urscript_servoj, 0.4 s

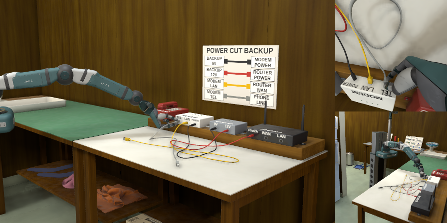R joints 11 73 43 14 -170, 905 -193 66, 95 -30 -7, -2 15 -99, 0, tips 16 36 124, 20 55 126, 6 45 63. Torso joints 575. Base. Camera 54 -1896 453, 42 89 -17, 90 -43 -1
servoj([0.2003, 1.2808, 0.7517, 0.2456, -2.9585])
rq_move(255)
set_thumb([0.016, 0.036, 0.124])
set_index([0.020, 0.055, 0.126])
set_middle([0.006, 0.045, 0.063])
set_torso([0.575])
set_base([0.000, 0.000, 0.0000])

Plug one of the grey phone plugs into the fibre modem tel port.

servoj([0.1961, 1.2792, 0.7554, 0.2436, -2.9565])
set_thumb([0.017, 0.053, 0.117])
set_index([0.020, 0.037, 0.118])
set_base([0.000, 0.000, -0.0006])
